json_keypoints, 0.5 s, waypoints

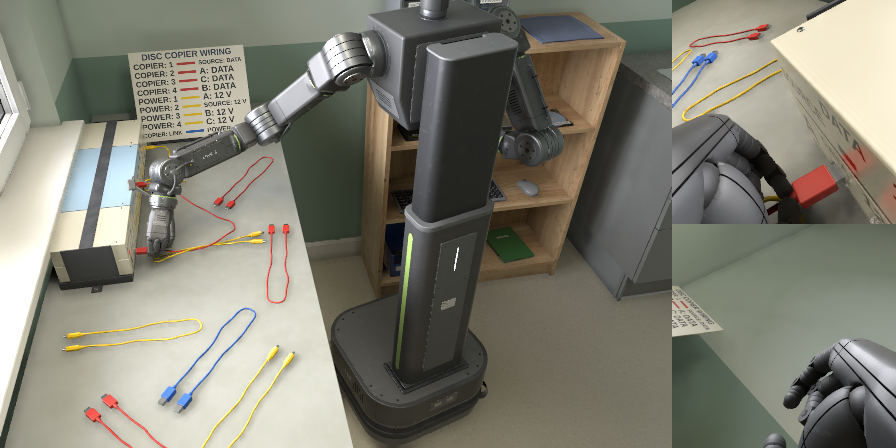R 337 -105 936, 83 27 -49, 37 40 84, 12, tips 14 22 90, 14 57 91, 5 36 62, -8 33 56, -18 33 50. L 100 723 832, 11 28 -95, 97 -26 3, 0, tips 14 -31 91, 16 -43 92, 6 -38 53, -8 -36 47, -18 -35 43. Base. Camera -1084 809 1783, 71 -35 -62, -44 -90 1
{"right": {"points": [237.3, -137.2, 994.8, 330.7, -111.2, 922.3, 342.5, -98.3, 949.4], "thumb": [14.3, 21.9, 90.3], "index": [14.2, 57.0, 91.5], "middle": [5.4, 36.4, 62.3], "ring": [-8.3, 33.4, 55.6], "little": [-18.0, 32.6, 50.1]}, "left": {"points": [87.1, 688.9, 946.3, 109.8, 720.1, 832.2, 90.5, 725.2, 831.5], "thumb": [14.4, -30.7, 91.1], "index": [15.8, -43.1, 92.3], "middle": [5.7, -37.6, 52.9], "ring": [-8.4, -36.1, 46.6], "little": [-18.5, -35.0, 42.7]}, "base": [0.0, 0.0, 0.000]}

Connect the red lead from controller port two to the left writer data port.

{"right": {"points": [237.1, -137.1, 995.0, 330.3, -111.3, 922.2, 342.4, -98.2, 949.6], "thumb": [14.3, 21.8, 90.3], "index": [14.2, 57.1, 91.0], "middle": [5.4, 36.1, 62.8], "little": [-17.9, 32.6, 50.2]}, "left": {"points": [89.9, 698.5, 948.0, 112.6, 729.9, 834.0, 93.3, 735.1, 833.3], "thumb": [17.5, -49.3, 79.0], "index": [19.9, -25.9, 79.0], "middle": [5.7, -37.6, 53.1], "ring": [-8.5, -35.8, 46.7], "little": [-18.1, -34.6, 43.1]}, "base": [0.0, 0.1, 0.000]}
